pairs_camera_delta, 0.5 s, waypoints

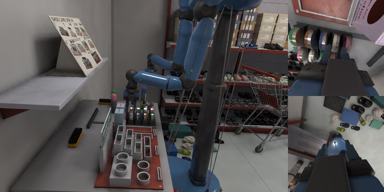R 52 -133 1788, -6 94 34, 78 -17 60, 59. L -82 81 1221, -5 90 43, -100 -5 -2, 34. Base. Camera 1421, 5 -94 -35

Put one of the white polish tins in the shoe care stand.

R: position x=+0 y=-1 z=+0 | L: position x=+1 y=+25 z=+11 rotation rx=+0.0 ry=+0.0 rz=+0.0 grip=-23 | base forward=+0 left=+0 turn_left=+0.0
